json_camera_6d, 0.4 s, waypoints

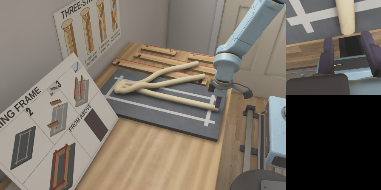R 279 34 960, 0 79 62, 34 -58 74, 38. Base. Camera 687, 0 -79 -62
{"arm": {"position": [0.279, 0.034, 0.960], "rotation": [-0.939, -0.210, 0.272, 0.344, -0.582, 0.737], "gripper": 0.038}, "base": [0.000, 0.000, 0.000]}

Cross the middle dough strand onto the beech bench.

{"arm": {"position": [0.250, 0.051, 1.000], "rotation": [-0.943, -0.201, 0.265, 0.332, -0.582, 0.742], "gripper": 0.038}, "base": [0.000, 0.000, 0.000]}
